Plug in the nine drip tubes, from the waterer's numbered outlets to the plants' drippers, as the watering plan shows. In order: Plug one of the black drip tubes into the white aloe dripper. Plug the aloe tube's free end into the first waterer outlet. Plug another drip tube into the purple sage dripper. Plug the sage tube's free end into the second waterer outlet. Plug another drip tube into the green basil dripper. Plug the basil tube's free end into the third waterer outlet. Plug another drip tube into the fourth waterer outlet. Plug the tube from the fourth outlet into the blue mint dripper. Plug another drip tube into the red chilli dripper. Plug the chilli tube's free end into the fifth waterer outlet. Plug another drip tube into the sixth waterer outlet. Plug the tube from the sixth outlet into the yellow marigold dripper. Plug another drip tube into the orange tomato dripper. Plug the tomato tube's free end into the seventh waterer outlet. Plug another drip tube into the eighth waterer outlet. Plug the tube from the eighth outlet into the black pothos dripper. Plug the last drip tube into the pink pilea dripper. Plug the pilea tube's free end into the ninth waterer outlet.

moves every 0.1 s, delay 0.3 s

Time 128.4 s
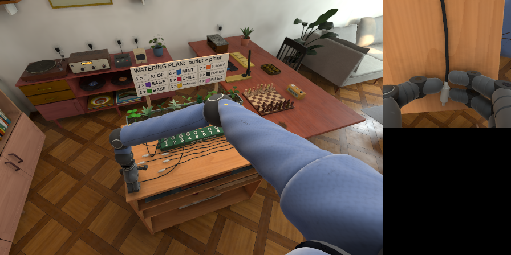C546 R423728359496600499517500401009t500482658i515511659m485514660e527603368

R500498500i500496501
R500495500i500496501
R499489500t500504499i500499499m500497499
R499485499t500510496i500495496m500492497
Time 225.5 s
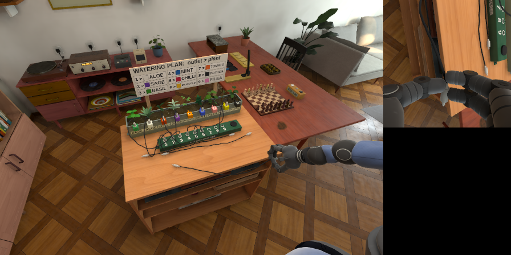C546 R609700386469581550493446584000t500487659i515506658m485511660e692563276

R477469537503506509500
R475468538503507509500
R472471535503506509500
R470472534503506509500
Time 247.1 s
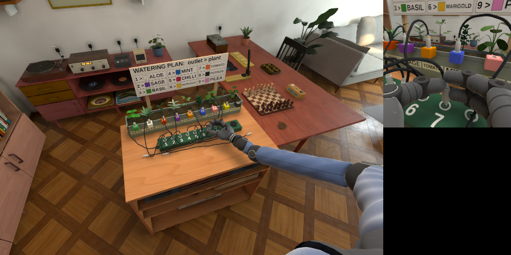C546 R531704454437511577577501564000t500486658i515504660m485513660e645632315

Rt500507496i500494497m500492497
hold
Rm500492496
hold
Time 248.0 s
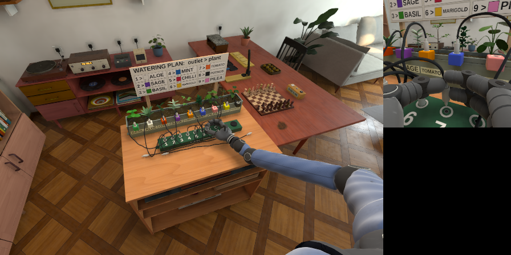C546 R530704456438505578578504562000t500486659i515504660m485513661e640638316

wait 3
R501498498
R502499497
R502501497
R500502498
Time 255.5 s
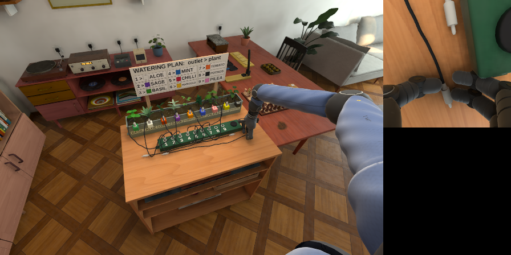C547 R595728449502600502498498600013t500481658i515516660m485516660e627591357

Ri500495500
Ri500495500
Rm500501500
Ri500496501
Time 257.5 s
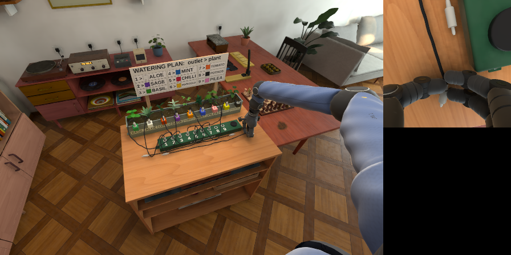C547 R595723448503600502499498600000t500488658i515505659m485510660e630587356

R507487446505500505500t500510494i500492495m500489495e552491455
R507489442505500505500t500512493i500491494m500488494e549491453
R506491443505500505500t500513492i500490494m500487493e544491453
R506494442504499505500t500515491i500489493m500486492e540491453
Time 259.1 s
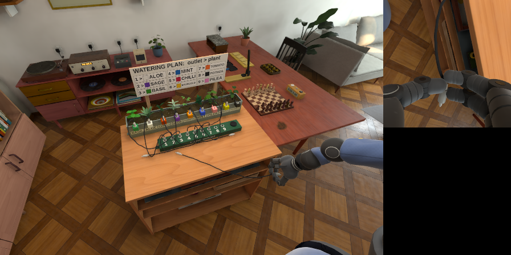C546 R612713366481593530501469595000t500488659i515504660m485510661e691565280

R529499467505500505500t500514491i500489493m500487493
R521499477504500503500t500512493i500491494m500488494
R512500484503500502500t500511494i500492495m500490495
R504499493t500508496i500494496m500492496
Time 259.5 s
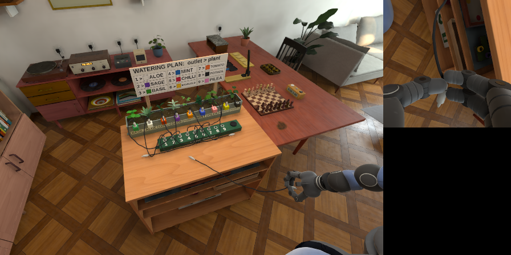C546 R626712349474589537503463593000t500488659i515504660m485509661e695553262

R501499497
hold
hold
hold
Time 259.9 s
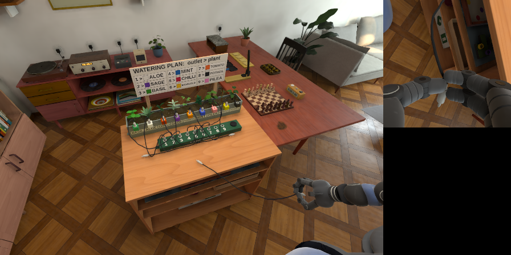C546 R632713342471587541504459591000t500487659i515504661m485509661e696548256

hold
hold
hold
hold
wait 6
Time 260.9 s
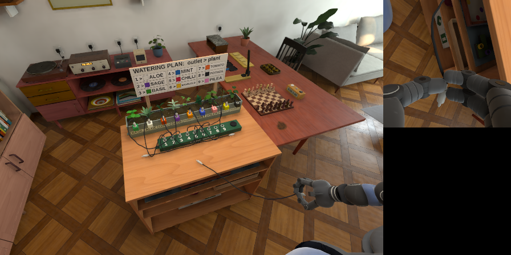C546 R632713342471587541504459591000t500487659i515504660m485509661e696548256

hold
hold
hold
hold
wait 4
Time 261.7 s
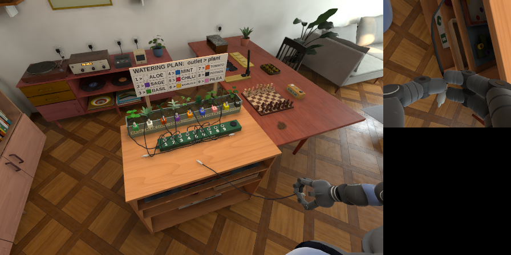C546 R632713342471587541504459591000t500487659i515504660m485509661e696548256

hold
hold
hold
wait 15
R499497503501501501500
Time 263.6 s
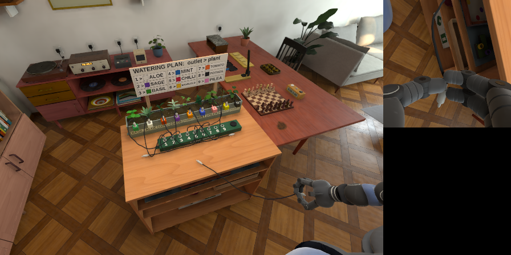C546 R632713342471587541504459591000t500487659i515504660m485509661e696548256

R498496509502502503500
R497493518504503506500
R496491527505504507500
R496487538505505508500
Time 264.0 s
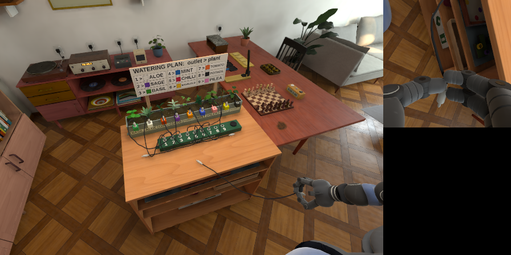C546 R632712343471586542505458591000t500487659i515504660m485509661e696548256

R495485547505505509500
R493484551505504509500
R492484551505504508500t500509494m500491495
R491483551505505508500t500508495m500492496
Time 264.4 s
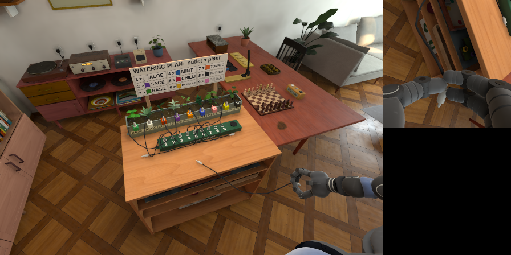C546 R630708357464580549516454587000t500487659i515503660m485509661e696550258

R488484550505505509500t500509494m500491495
R484484549505504509500
R480486547505504509500t500510494i500493496m500490495
R475487545505504509500
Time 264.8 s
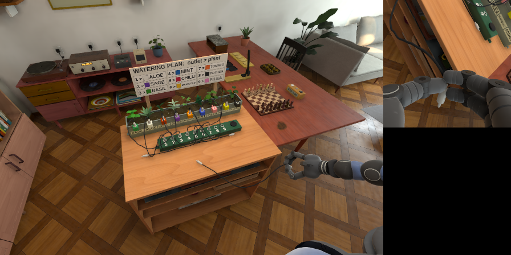C546 R627702379458571556527451583000t500487659i515503660m485509661e695556265

R470489542505504509500t500509494i500494496m500491495e491519531
R464490539505504510500t500508495i500495497m500492496
R457491540505504511500
R453494535505503510500t500509494m500491495
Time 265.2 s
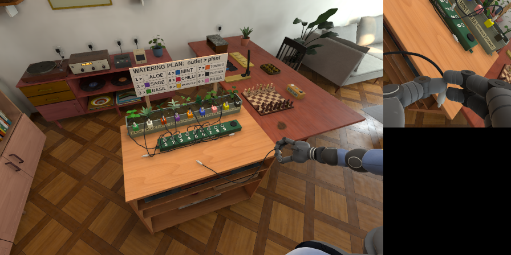C546 R618696399452561563538450578000t500487659i515503660m485509661e693563274

R454496529505503509500t500511494i500493496m500490495
R453496528504503510500t500512493i500492495m500489494
R453498528504503510500t500514491i500491494m500487493
R453499528504503510500t500515490i500490493m500486492
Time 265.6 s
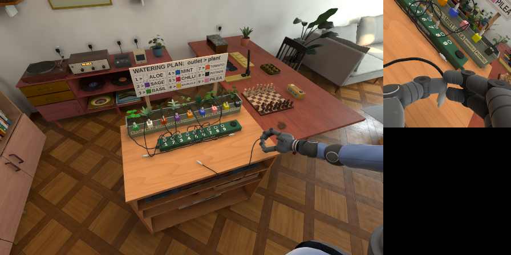C546 R601693415447550568549452573000t500487659i515503660m485509661e688572287

R452499528504503510500t500516489i500488492m500485491e477531532
R453501528504503510500e474531533
R453502528504502510500e472534531
R454505528504502510500e469536530
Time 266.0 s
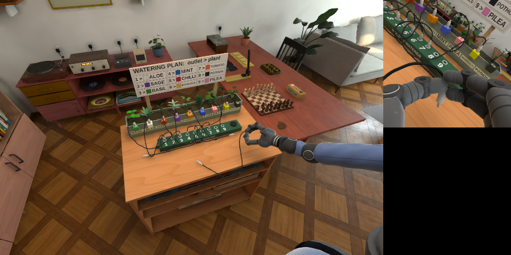C546 R581693428443538573558457569000t500488659i515503660m485509661e681584299

R455506529504502510500
R458506530504502510500
R463508529504501510500
R470508528504501510500e463536521
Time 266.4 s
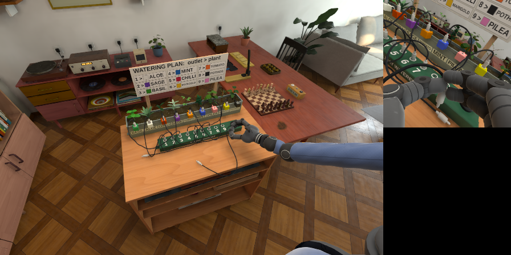C546 R561694440440525576566463565000t500488659i515503660m485508661e669597313

R477509525503502510500
R483509520503501511500
R488510513504501510500
R493509507503501507500
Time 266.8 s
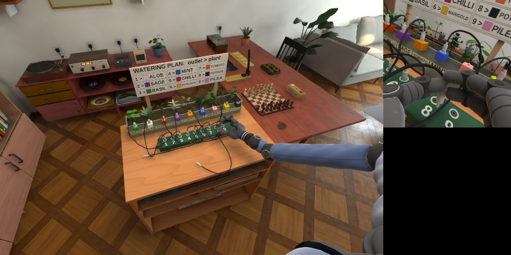C546 R547698453438512577572470563000t500488659i515503660m485508661e655612322

R496506503502501505500
Rt500515490i500490494m500486492
Rt500512492i500492495m500489494
Rt500509495i500495498m500492496
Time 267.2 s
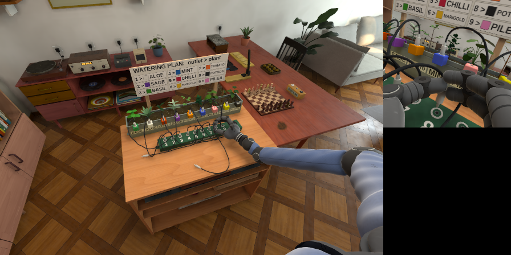C546 R543702459437501578576477561000t500487660i515503659m485508661e643625325

hold
Ri500495497
hold
hold
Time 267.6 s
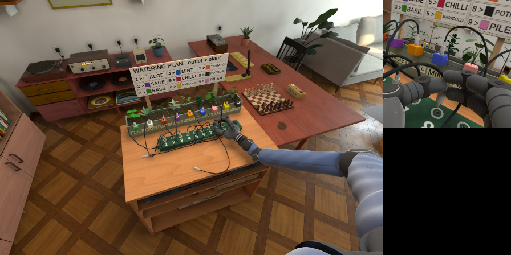C546 R543703459438500578576478561000t500487660i515503660m485508661e641627325

hold
R499498499
hold
hold
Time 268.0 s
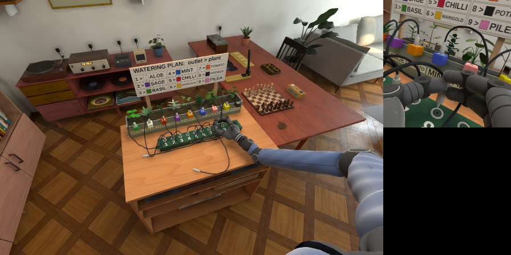C546 R543703459438500578576478561000t500487660i515503660m485508661e641627325

hold
hold
hold
hold
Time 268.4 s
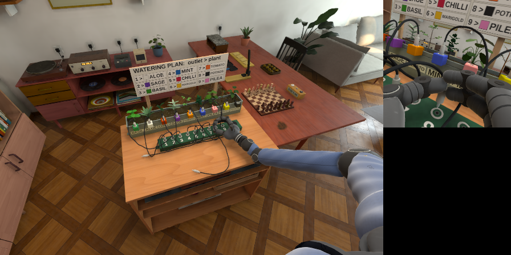C546 R543703459438500578576478561000t500487660i515503660m485508661e641627325

hold
hold
R499499499
R501501499
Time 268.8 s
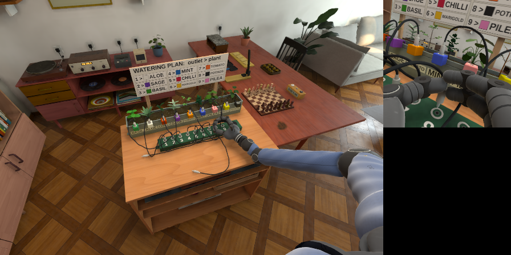C546 R543703459438500578576478561000t500487660i515503660m485508661e641627325

R502503499
R501503499
R500503499
R499502499
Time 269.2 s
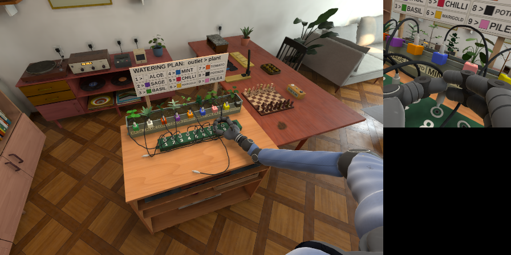C546 R543703459438500578576478561000t500487660i515503660m485508661e641627325

R499503499
R499503498500500499500
R500504497501500499500
R500505497501500498500e494503503
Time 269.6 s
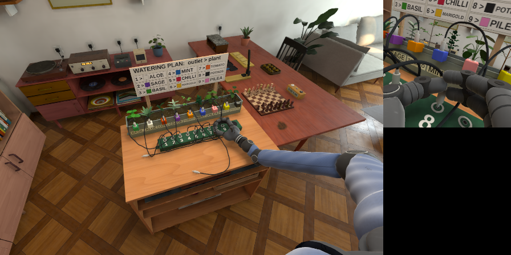C546 R543705459438500578576478561000t500487660i515502660m485508661e640628325

R499506497501500498500t500510493i500494496m500490494
R499506497t500512492i500492495m500489493
R499508497t500514491i500491495m500487493
R500508497t500515490i500490494m500486492
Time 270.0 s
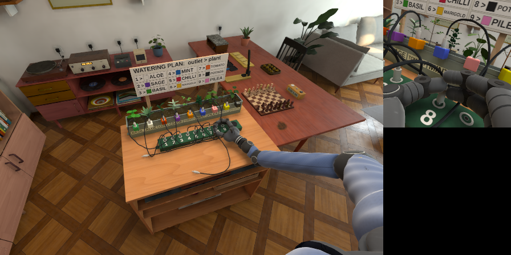C546 R543707459438500578576476560000t500487660i515502660m485509662e639629325

Rt500516489i500489493m500485491
Rt500517488i500488492m500484490
hold
hold
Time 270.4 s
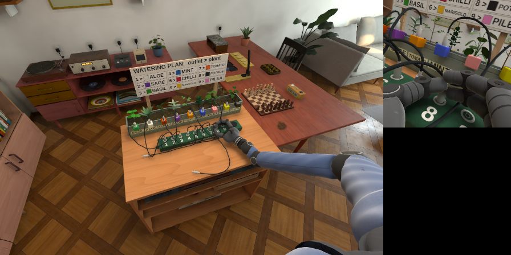C546 R543709459438499578576475560000t500488660i515502660m485509662e638631326

hold
hold
hold
hold
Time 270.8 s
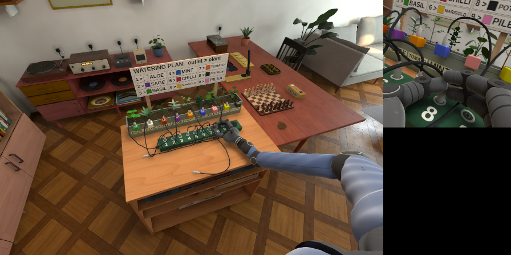C546 R543709459438499578576475560000t500488660i515502660m485509662e638631326

hold
hold
hold
R500502498t500514490i500492494m500487492
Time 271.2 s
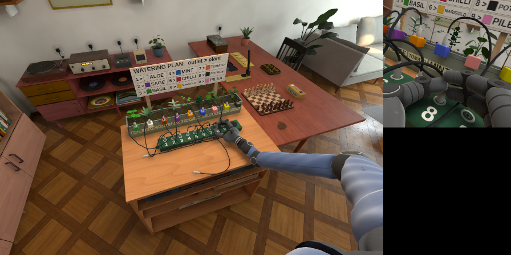C546 R543709459438499578576475560000t500488660i515502660m485509662e638631326

R500499497t500504494i500503497m500498495
R501499496t500493499i500515500m500510498
R504498493t500489500i500517500m500511498
R509496489t500488501i500518502m500514500
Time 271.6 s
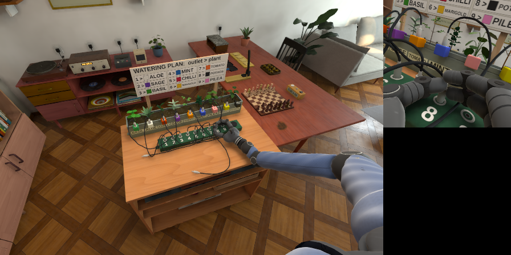C546 R543709459438500578576475560000t500488660i515503660m485509662e638631326

R512493488t500493500i500509501m500507501
R517491490499500496500t500498499
R521489493496499492500t500499499i500502500m500502500e525472499
R524486496494499488500t500491500i500510500m500510500e530459502
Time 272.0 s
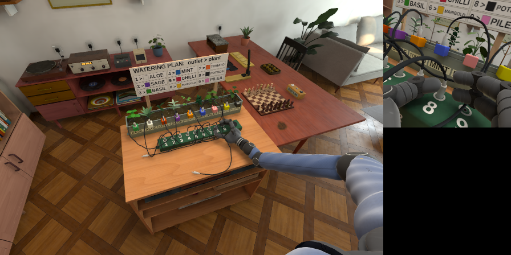C546 R546708455438500578576475560021t500477660i515520660m485521659e641629323

R523486498492499485500t500486505i500518509m500518509
R523487497491498483500t500482514i500524518m500524518
R524488496490497482500t500483516
R524489494490497482500
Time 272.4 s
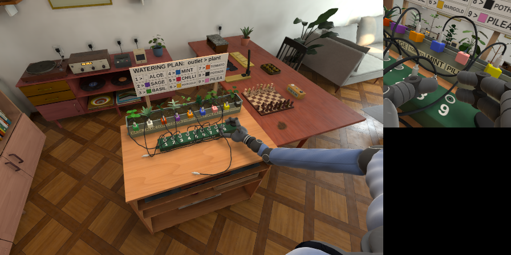C546 R555704453439513578572469562033t500472659i515527660m485527660e651618322

R523492491490496482500
R523494489489496483500t500498502e514461502
R523496488489496483500e511465502
R522497488489495483500t500499500
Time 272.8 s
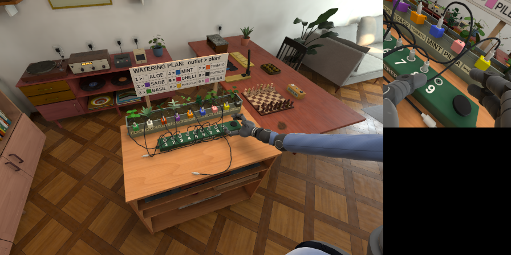C546 R565701452443538573561461569074t500452675i515548678m485549678e663599321

R519499487489494483500t500499500
R515499490489494483500
R509498494491492483500
R503497497501482479500
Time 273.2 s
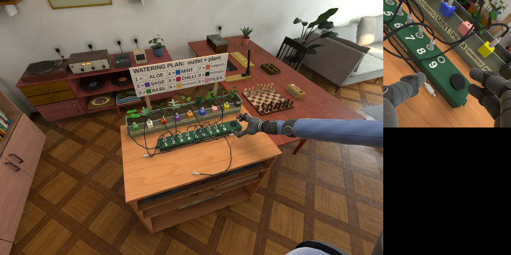C546 R575701446451561562547459578075t500451677i515548678m485548678e668584320

R500498499512470476500e492486515
R498499499518463475500
R499498500520462474500
R499498499520462474500
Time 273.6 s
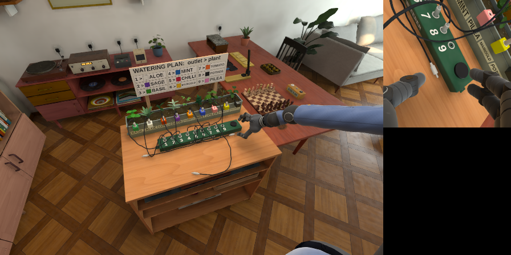C546 R579702444459576551518451586076t500450677i515548678m485548678e668577324

R499497499520462475500e494490510
R499498499520462475500
R498498500520462475500
R499499499519462475500e494490509
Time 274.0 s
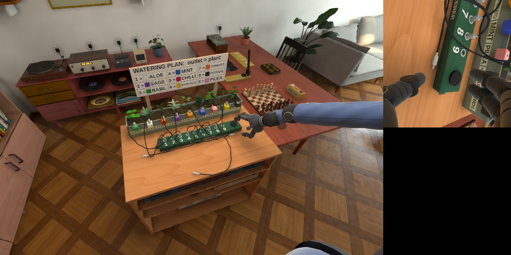C546 R579702444460576551453435559076t500450677i515548678m485548678e666572327

R500498500518464476500
R503500501507474479500e489494514
R505503502495486483500
R510505506489493485500
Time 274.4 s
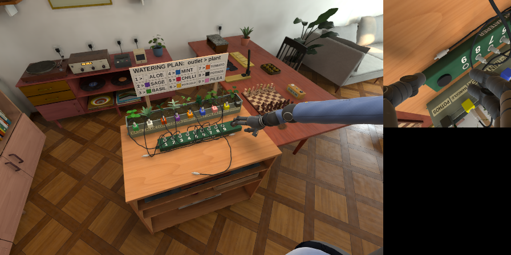C546 R579702444459576550413452503076t500450677i515548678m485548678e664567330

R516509508488494485500
R518511508487494486500
R519512508487493486500e464503533
R517513508487493486500e460511534
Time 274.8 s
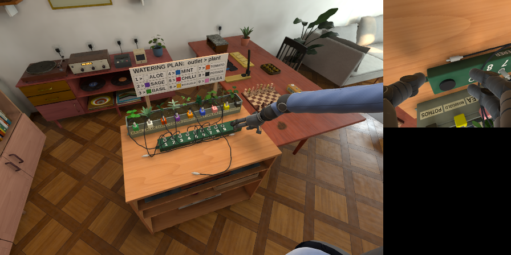C546 R583705446469587538405473484076t500450677i515548678m485548678e658563338

R513515507487493486500e453511536
R507515506486493486500e443511540
R501513505486494487500e441515536
R497508503490495490500e453517527
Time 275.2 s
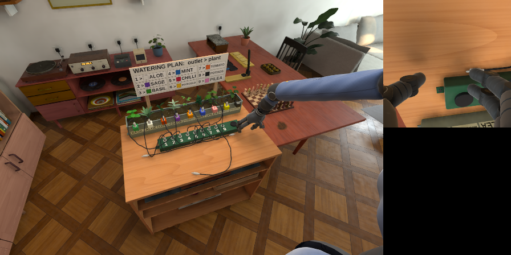C547 R591711449484597519404488476076t500450677i515548678m485548678e645562350

R498504500494497493500e468515517
R499501498497499496500e481511509
hold
hold
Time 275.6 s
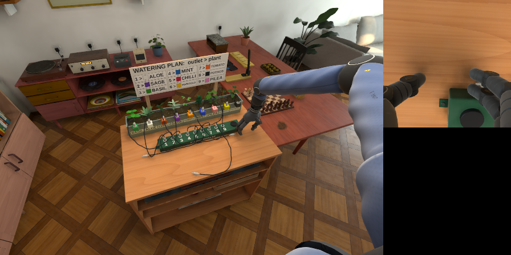C547 R593717450498600502405498468076t500450677i515548678m485548678e627566362

hold
R498500501
R498502502
R498505503
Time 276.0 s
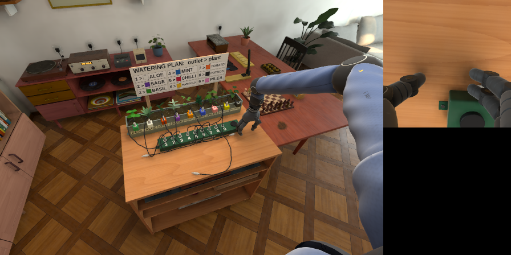C547 R593717450500600500405500468076t500450677i515548678m485548678e623567364

R498506504
R498507503
R497507502
R498506500
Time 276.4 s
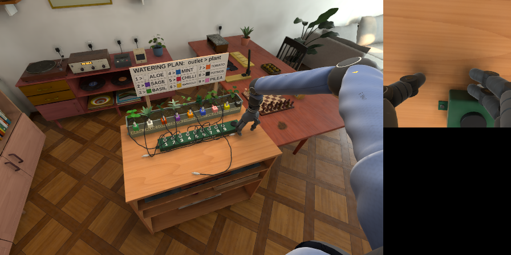C547 R592719451500600500405500468076t500450677i515548678m485548678e621569365

R498503499
R497500498
R495499497
R493499495
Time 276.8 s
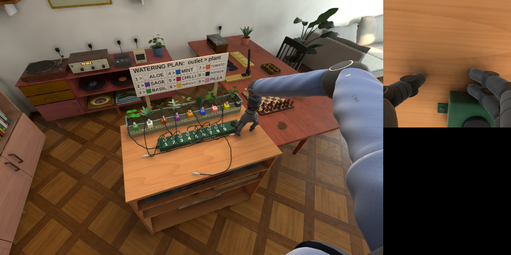C547 R592723453500600500405500468076t500450677i515548678m485548678e618572366

R491499492m500502501
R492499490m500503501
R495499488
R497499486
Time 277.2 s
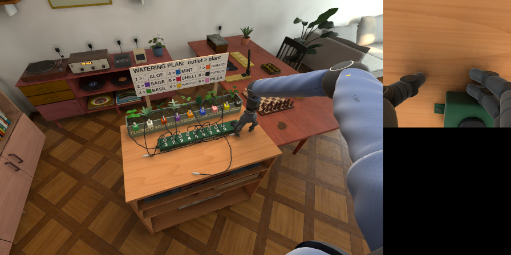C547 R590723452500600500405500468075t500450677i515548678m485547678e618572366

R497500486m500503500
R498500489m500503500
R498499492
R499496495
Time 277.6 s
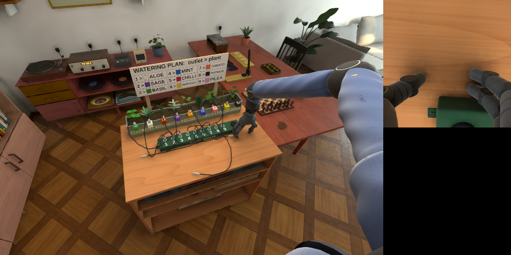C547 R588722447500600500405500468075t500450677i515548678m485548678e621571364

R498491497
R493487498m500501500
R487485498m500499500
R482489498
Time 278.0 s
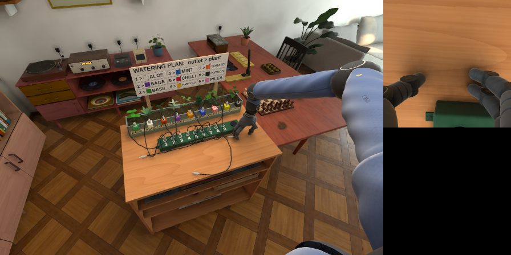C547 R587722445500600500405500468076t500450677i515548678m485550678e624570363

R478494497e485500509
R476498496m500499500
R476498497
R483499497
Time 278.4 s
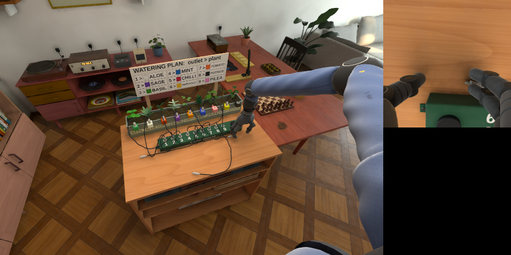C547 R582718444500600500405500468076t500450677i515548678m485549678e623568364

R489498498
hold
hold
hold
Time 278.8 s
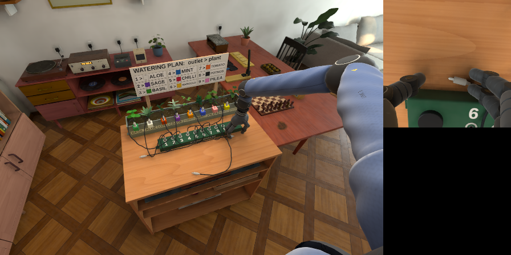C547 R574718443500600500405500468076t500450677i515548678m485549678e619567366

R499500501
R498503504
R498507505
R499510505
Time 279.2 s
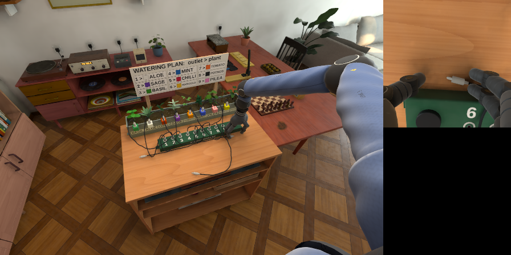C547 R573718444500600500405500468076t500450677i515548678m485549678e619568366

R500509503
R500505500
R500501497
R502500493
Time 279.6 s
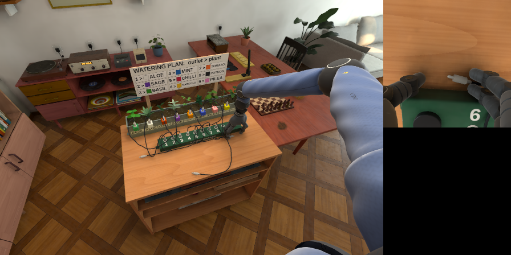C547 R573722446500600500405500468076t500450677i515548678m485549678e616570367

R504499488
R507499483
R510499479
R511499477
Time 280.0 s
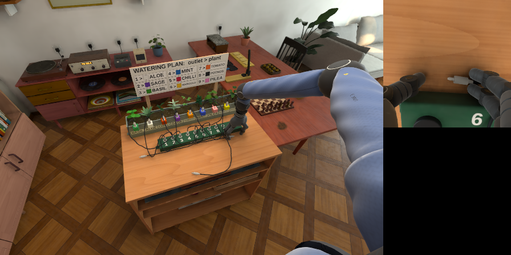C547 R573723445500600500405500468076t500450677i515548678m485549678e616571367

R513499476e516498492
R513499476e515496492
R514499477
R514499477
